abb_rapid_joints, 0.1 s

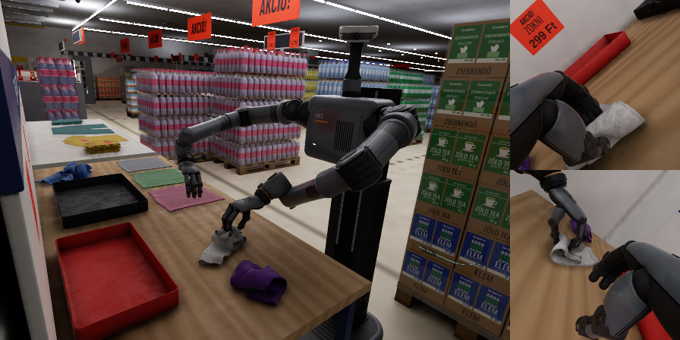R joints 21 80 -31 91 139 -60 -83, 514 -327 101, 9 33 -94, 26 90 34, 50, tips 17 13 123, 27 80 125, 6 80 125, -16 80 121. L joints 71 25 -108 106 2 -77 118, 489 -104 41, 33 -6 -94, -92 18 -33, 26, tips 17 -26 123, 25 -68 125, 6 -69 124, -14 -67 121. Torso joints 670. Base. Camera 1026 654 537, -61 -74 -29, -78 63 4
T_ROB_R: MoveAbsJ [21.0,79.7,-31.0,91.2,138.9,-60.4,-83.0], vmax, fine, tool0;
T_ROB_R: g_MoveTo 50.2;
T_ROB_R: Set_thumb [16.6,13.4,123.3];
T_ROB_R: Set_index [26.6,79.9,124.6];
T_ROB_R: Set_middle [5.6,80.2,124.6];
T_ROB_R: Set_ring [-15.5,80.0,120.9];
T_ROB_L: MoveAbsJ [70.9,25.0,-108.4,105.5,2.1,-77.1,118.4], vmax, fine, tool0;
T_ROB_L: g_MoveTo 25.8;
T_ROB_L: Set_thumb [16.7,-25.9,123.0];
T_ROB_L: Set_index [25.4,-68.0,124.5];
T_ROB_L: Set_middle [5.6,-68.5,124.3];
T_ROB_L: Set_ring [-14.4,-67.2,120.9];
Set_torso [670.0];
Set_base [0.0,0.0,0.0];

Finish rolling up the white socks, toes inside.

T_ROB_R: MoveAbsJ [21.0,79.6,-31.0,91.2,138.9,-60.4,-83.1], vmax, fine, tool0;
T_ROB_R: g_MoveTo 50.5;
T_ROB_R: Set_thumb [16.6,13.1,123.3];
T_ROB_R: Set_index [26.2,80.1,124.6];
T_ROB_R: Set_ring [-15.2,80.2,120.9];
T_ROB_L: MoveAbsJ [70.7,25.3,-107.7,106.0,3.4,-76.7,117.4], vmax, fine, tool0;
T_ROB_L: g_MoveTo 33.8;
T_ROB_L: Set_thumb [16.7,-21.6,123.0];
T_ROB_L: Set_index [25.9,-71.8,124.5];
T_ROB_L: Set_middle [5.6,-71.8,124.3];
T_ROB_L: Set_ring [-14.9,-72.0,120.9];
